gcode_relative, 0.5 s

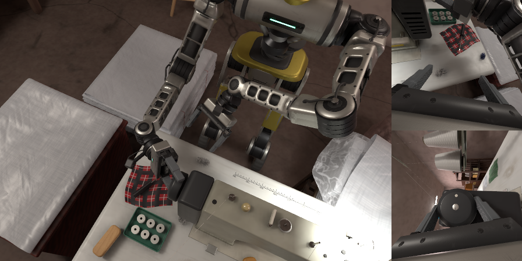R 603 -88 185, 56 81 16, 26 1 -97, 81. L 392 -103 101, 62 -29 -73, -43 -90 0, 110. Camera 802 13 926, -45 -15 -88, -41 91 5

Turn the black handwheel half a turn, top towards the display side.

T1 G91 G1 X0.0 Y0.0 Z0.0 A-0.1 B-0.1 C-0.2 S110.0
T2 G91 G1 X0.0 Y0.0 Z0.0 A0.0 B0.0 C0.0 S110.0
